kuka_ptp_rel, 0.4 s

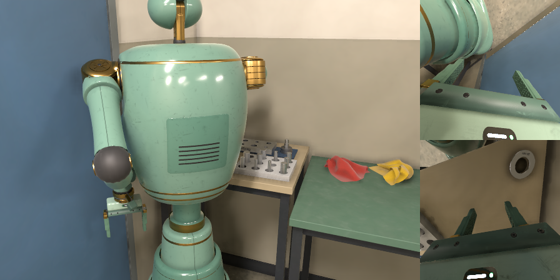R joints 84 32 -109 106 -130 82 -83, 398 -129 909, 0 -1 -100, 67 74 -1, 64. L joints -59 0 -8 130 15 -80 29, 33 205 775, 0 0 -100, 0 100 0, 110. Torso joints 408. Base. Camera -1053 256 1448, 90 -29 -31, -31 -95 0

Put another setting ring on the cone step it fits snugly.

R: PTP_REL {A1 -2.82, A2 -14.61, A3 1.24, A4 -11.56, A5 0.88, A6 0.60, A7 1.49}
L: PTP_REL {A1 -0.01, A2 -0.06, A3 -0.06, A4 0.01, A5 -0.12, A6 -0.01, A7 0.03}
